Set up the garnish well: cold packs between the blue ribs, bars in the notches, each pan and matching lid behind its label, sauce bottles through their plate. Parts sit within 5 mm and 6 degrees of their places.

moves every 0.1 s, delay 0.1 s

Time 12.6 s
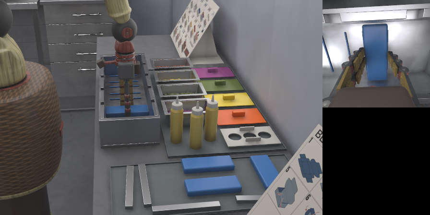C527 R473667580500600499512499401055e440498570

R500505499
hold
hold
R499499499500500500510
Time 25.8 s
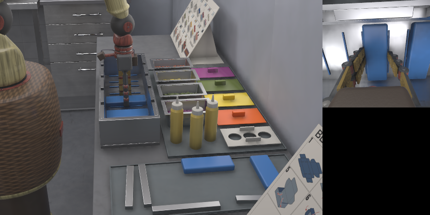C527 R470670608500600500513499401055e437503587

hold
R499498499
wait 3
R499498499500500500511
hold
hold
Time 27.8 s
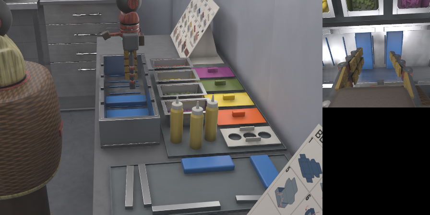C527 R478646595500600500513500401067e427488573

R530475455
R530477454
R530479452
R531480452
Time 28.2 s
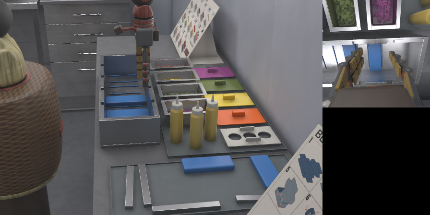C527 R490636578500600501513501401067e427485563

R531482451
R531484451
R531486450
R532488450
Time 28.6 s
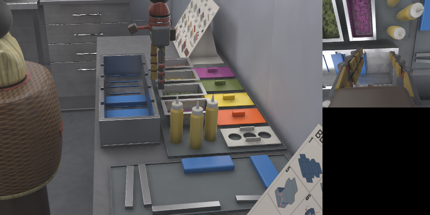C527 R503630560500600501513501401067e429485555

R533491450
R532494450
R531496450
R532499450
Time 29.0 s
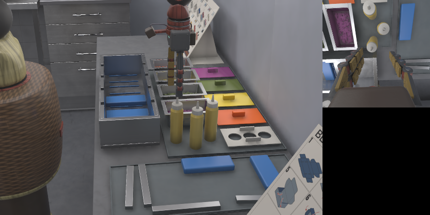C527 R517627540499600501513501401067e436488547

R531504451
R530511453
R529519456
R524530463
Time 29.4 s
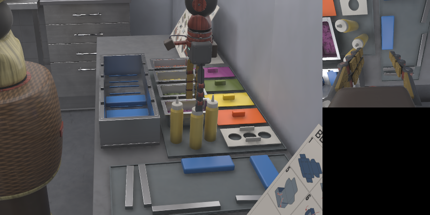C527 R530630521499600501513501401067e446494538

R517542474
R509550485
R503551494
R499546500
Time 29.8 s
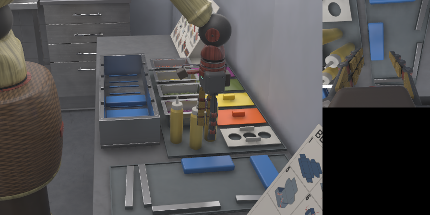C527 R537647511499600501513501401067e458507531

R499535502
R498523502
R499510501
hold
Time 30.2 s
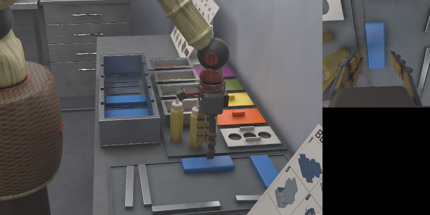C527 R537660511500600500513500401067e464515529

hold
hold
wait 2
R499498502
hold
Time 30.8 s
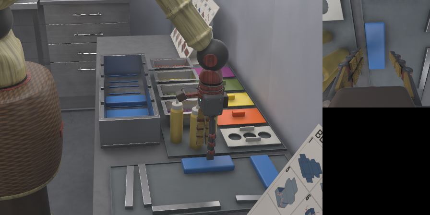C527 R537661511500600500513500401067e464516529

R498498502
hold
hold
hold
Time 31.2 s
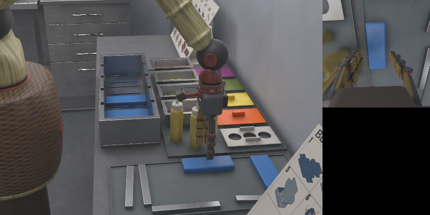C527 R536661512500600500513500401067e464516529

R502506501
R504515500500499500500
R503523501
R501524500
R499519501
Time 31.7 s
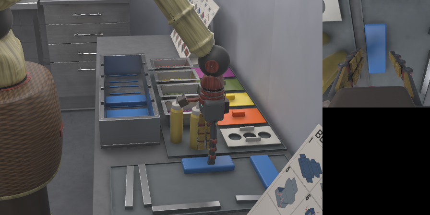C527 R538666512500600500514500401067e467520529

R498512500
R498504501
R498501501
hold
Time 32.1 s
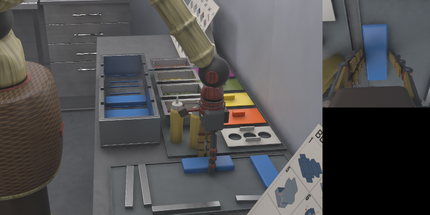C527 R538672512500600500514500401067e469524528

hold
hold
R499498501499500500484
hold
hold
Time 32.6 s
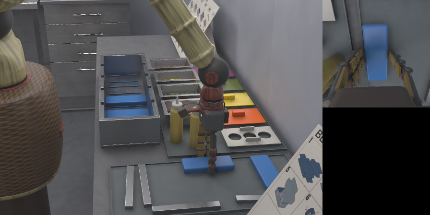C527 R538673512500600500514500401067e469524528

hold
hold
hold
hold
